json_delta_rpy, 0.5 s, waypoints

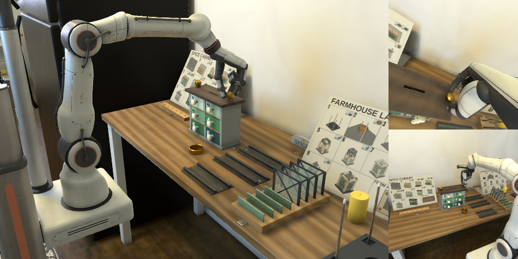R 663 -7 235, 1 0 -100, 97 -25 0, 17, tips 14 40 176, 29 92 177, 9 63 99, -14 59 88, -31 57 80. Base. Camera -218 -1162 694, 48 78 -39, 85 -53 -2

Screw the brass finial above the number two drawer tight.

{"arm": {"position": {"x": 0.1, "y": -0.2, "z": -0.1}, "grip": 0.00, "thumb": {"thumb_x": -2.1, "thumb_y": 22.0, "thumb_z": -1.5}, "index": {"index_x": 5.4, "index_y": -22.5, "index_z": -3.6}, "middle": {"middle_x": 0.0, "middle_y": -0.1, "middle_z": 0.0}, "ring": {"ring_x": 0.0, "ring_y": -0.1, "ring_z": 0.1}, "little": {"little_x": 0.2, "little_y": 0.1, "little_z": -0.4}}, "base": {"forward": -0.1, "left": -0.1, "turn_left": 0.0}}
